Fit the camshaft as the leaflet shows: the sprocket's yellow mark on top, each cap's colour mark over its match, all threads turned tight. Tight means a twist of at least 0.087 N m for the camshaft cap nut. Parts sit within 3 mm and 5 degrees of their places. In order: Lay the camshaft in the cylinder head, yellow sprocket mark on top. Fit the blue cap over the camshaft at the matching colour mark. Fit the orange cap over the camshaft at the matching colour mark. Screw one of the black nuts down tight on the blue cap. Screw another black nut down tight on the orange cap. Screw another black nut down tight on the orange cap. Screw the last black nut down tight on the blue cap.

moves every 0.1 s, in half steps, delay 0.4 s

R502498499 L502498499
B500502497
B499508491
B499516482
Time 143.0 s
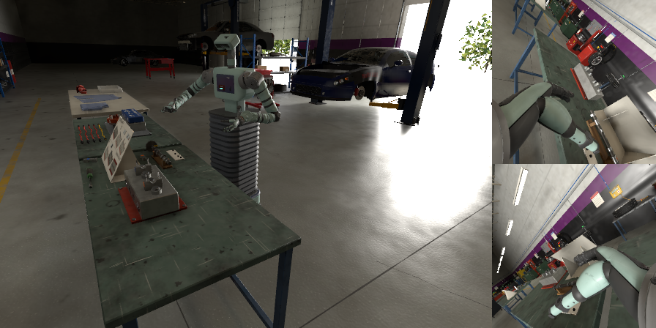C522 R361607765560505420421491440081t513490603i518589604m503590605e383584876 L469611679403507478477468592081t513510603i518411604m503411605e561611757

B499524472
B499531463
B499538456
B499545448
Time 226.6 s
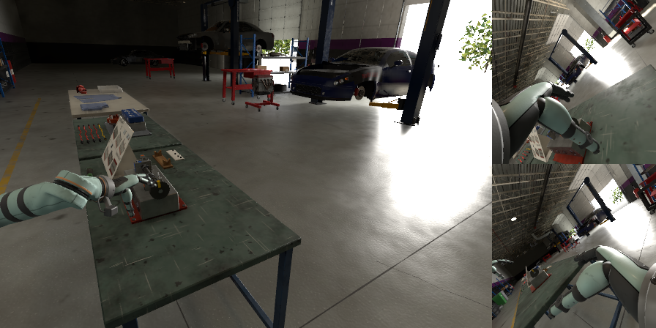C522 R519629323421505561560491579081t513490603i518589604m503590605e536596215 L432596416521587545462550422081t513510603i518410604m503411605e341591372

B501498501
B503496502
B506493503
B508489504
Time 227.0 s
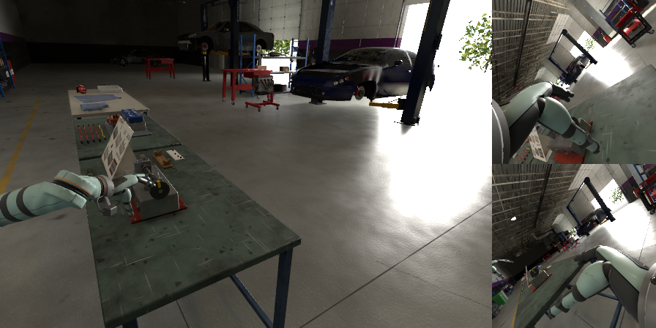C522 R518629323421505561560491579081t513490603i518589604m503590605e536596215 L431597417521587545463550422081t513510603i518410604m503411605e342592372

B511486506
B513483507
B515481508
B517478510
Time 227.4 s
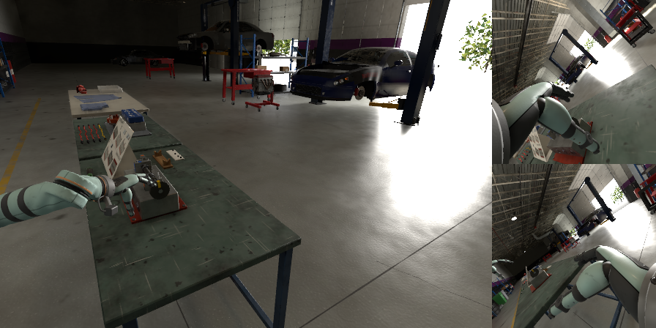C522 R520629324420506560560491580081t513490603i518589604m503590605e538596216 L432596417521587545463550421081t513510603i518410604m503411605e343592372

B520475511
B522472512
B524469513
B526467514
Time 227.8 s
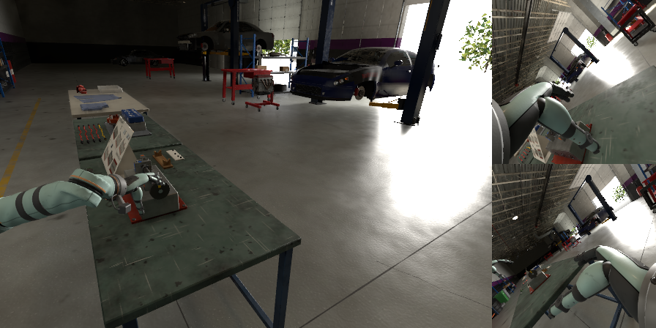C522 R528629328419505559558491581081t513490603i518589604m503590605e548596221 L438597419520587545465550421081t513510603i518410604m503411605e350592372

B528465515
B530462517
B531459518
B533457518
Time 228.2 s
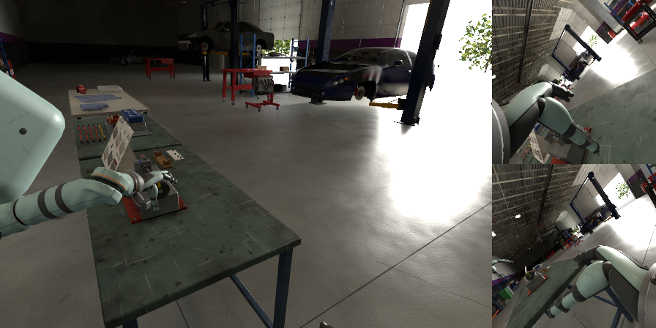C522 R540629336417506556555491583081t513490603i518589604m503590605e565596229 L447597424519587546468550419081t513510603i518410604m503411605e361592373

B535456519
B537454520
B538452521
B540450522
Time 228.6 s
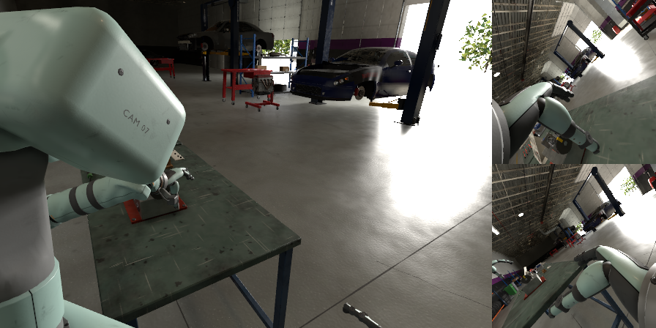C522 R557629347414506551551491586081t513490603i518589604m503590605e587596242 L460597430516587547472550418081t513510603i518410604m503411605e376592375

B541449522
B542448522
B543446523
B543445524
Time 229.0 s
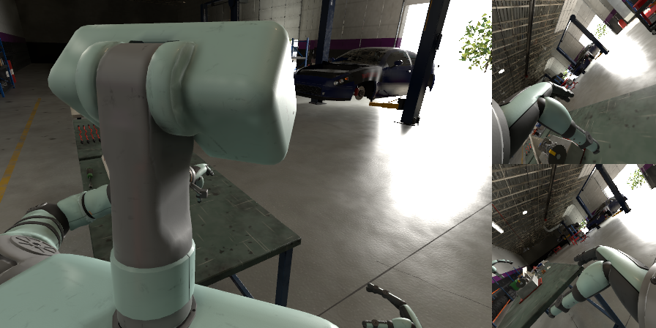C522 R577629362411505546545491589081t513490603i518589604m503590605e613596258 L475597439513587548477550416081t513510603i518410604m503411605e394592379

B544444525
B545444525
B546443525
B547442525
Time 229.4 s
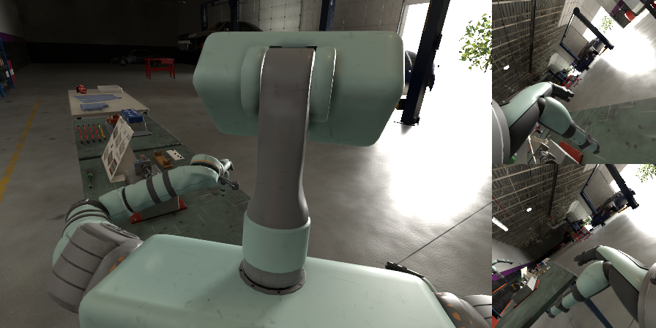C522 R599629380408505540539491592081t513490603i518589604m503590605e642596280 L491597450510587549483550415081t513510603i518410604m503411605e415592384

B547442525
B546442525
B546442525
B547442525
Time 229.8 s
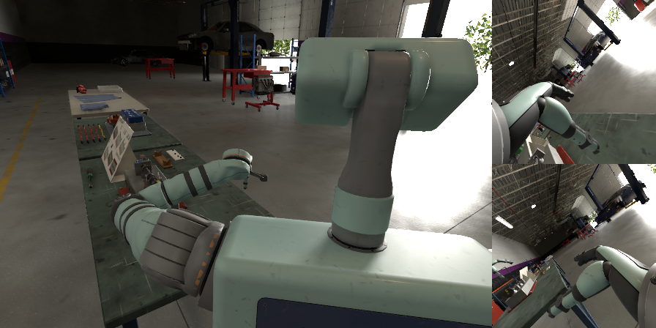C522 R620629402406505532532491594081t513490603i518589604m503590605e671596305 L508596463506587549489550414081t513510603i518410604m503411605e437592392

B547442525
B546442525
B545443525
B544444525
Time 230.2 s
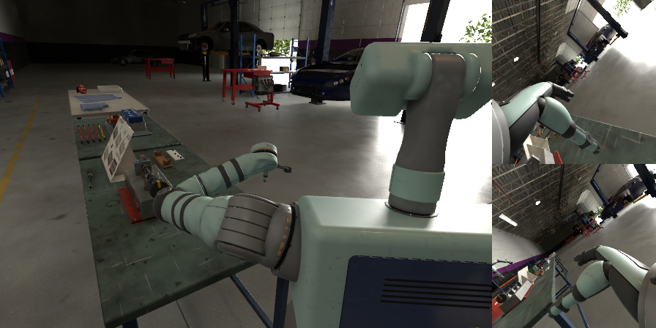C522 R641629426403505525524491597081t513490603i518589604m503590605e699596333 L524597478502587550496550413081t513510603i518410604m503411605e459592401

B544445524
B543446523
B542448523
B541449523
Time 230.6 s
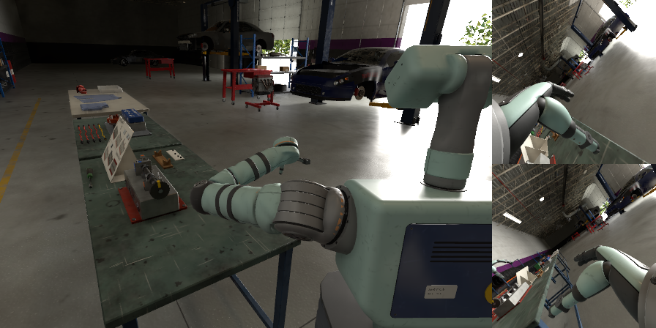C522 R659629451402505517517491598081t513490603i518589604m503590605e725596363 L539597494498587549503549413081t513510603i518410604m503411605e480592412

B540450522
B538452521
B537454520
B535455519
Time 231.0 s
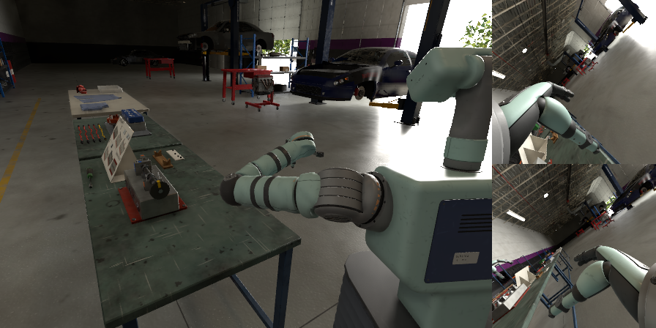C522 R675629476401505510510491599081t513490603i518589604m503590605e746596393 L552597510495587549509550414081t513510603i518410604m503411605e499592424

B534457518
B532460517
B530462517
B528464516
